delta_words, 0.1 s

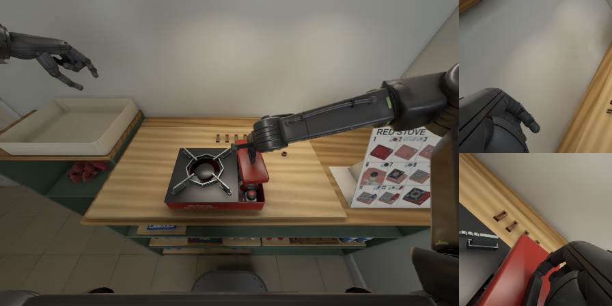R 75 405 356, -2 100 0, -1 0 100, 34, tips 9 7 104, 15 69 105, 5 38 52, -9 36 47, -18 35 43. L -359 162 392, 16 95 26, -50 31 -81, 22, tips 12 -15 105, 13 -63 106, 5 -37 62, -8 -34 55, -18 -33 50. Base. Head 0 48. Camera 566, 0 74 67, 100 0 0

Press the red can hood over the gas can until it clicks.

R down 16 tipaway 0 close 15t505531494i501469492m500500500r500500500l500500500 L right 0 open 1t500500500i500500500m500500500r500500500l500500499 B500500500
